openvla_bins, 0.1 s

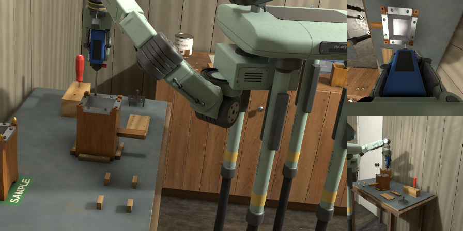R -237 -190 1638, -10 87 49, -99 -9 -5, 41. Base. Camera 816, 10 -91 -39

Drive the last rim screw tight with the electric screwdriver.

128 125 126 128 128 128 60 128 128 128
